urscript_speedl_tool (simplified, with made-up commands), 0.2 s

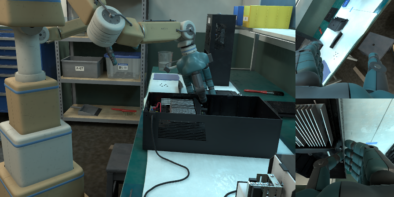R 228 325 1097, 34 94 -6, 12 2 99, 0, tips 0 -14 179, 43 10 183, 14 10 183, -14 10 183, -43 10 183. L -125 236 1656, 74 61 -28, -64 52 -56, 156, tips 0 97 180, 43 -93 183, 14 -93 183, -14 -93 183, -43 -93 183. Camera 1225, 1 30 95, 100 -2 0

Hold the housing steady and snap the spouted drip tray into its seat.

right: speedl(in_tool([0.094, 0.075, -0.039, 0.10, 0.01, 0.25]), a=5)
right: rq_move(255)
right: set_thumb([0.000, 0.000, 0.000])
right: set_index([0.000, 0.000, 0.000])
right: set_middle([0.000, 0.000, 0.000])
right: set_ring([0.000, 0.000, 0.000])
right: set_little([0.000, 0.000, 0.000])
left: speedl(in_tool([0.014, 0.028, 0.092, 0.12, -0.02, 0.61]), a=5)
left: rq_move(0)
left: set_thumb([0.000, 0.000, 0.000])
left: set_index([0.000, 0.000, 0.000])
left: set_middle([0.000, 0.000, 0.000])
left: set_ring([0.000, 0.000, 0.000])
left: set_little([0.000, 0.000, 0.000])
